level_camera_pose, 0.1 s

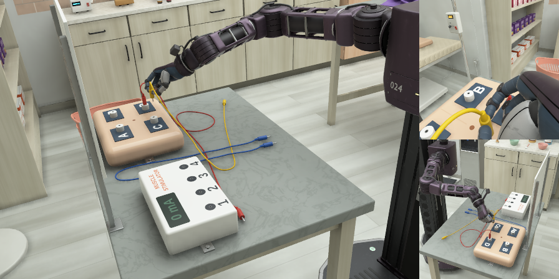R -209 442 1077, -57 70 -42, -60 -1 80, 3, tips 14 26 90, 18 46 92, 5 38 53, -9 36 47, -18 35 43. Base. Camera 582, -4 49 87, 100 9 0
R448611519443570458440499580003t500500500i500500500m500500500r500500500l500500500 B500500500

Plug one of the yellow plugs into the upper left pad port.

R445611516434562458446500584000t501505497i500492495
